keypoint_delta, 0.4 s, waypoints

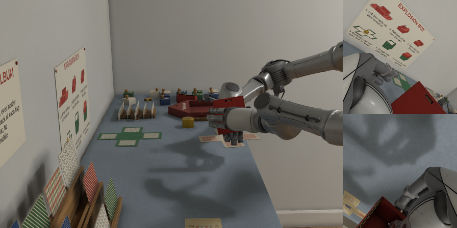R 177 477 1543, -2 -20 -98, 0 98 -20, 4, tips 17 41 133, 25 62 135, 7 60 135, -11 58 131. L 179 403 1488, 1 20 98, 100 0 -1, 104, tips 8 19 127, 25 -121 131, 6 -122 130, -11 -122 126. Base. Camera 591, -1 26 97, 100 3 0

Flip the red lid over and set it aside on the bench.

R500500500499504499499495501t500521492i498486495m500495497r500495499 L490511562501491501504525494t500500500i500495497 B500500500
